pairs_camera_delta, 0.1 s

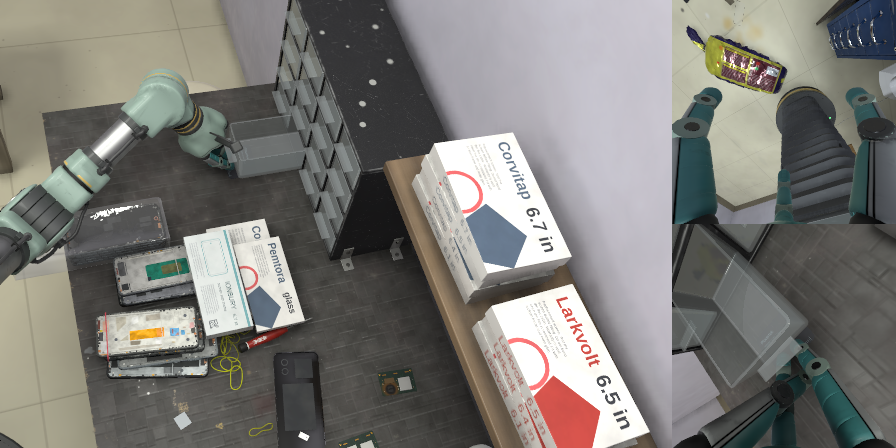R -206 -133 1430, 33 31 89, -83 54 12, 25, tips 0 34 130, 11 11 155, -11 6 155. L -803 -142 1061, -18 49 85, 94 -18 30, 142, tips 0 82 147, 71 -41 147, -71 -41 147. Camera 1995, 17 -49 -85

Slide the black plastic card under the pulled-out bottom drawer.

R: position x=-4 y=-4 z=-10 rotation rx=+0.0 ry=-0.1 rz=+0.1 grip=+5 thumb thumb_x=+0 thumb_y=+0 thumb_z=+0 index index_x=+4 index_y=+6 index_z=+1 middle middle_x=-4 middle_y=+2 middle_z=+1 | L: position x=+0 y=+0 z=+0 rotation rx=+0.1 ry=+0.0 rz=+0.0
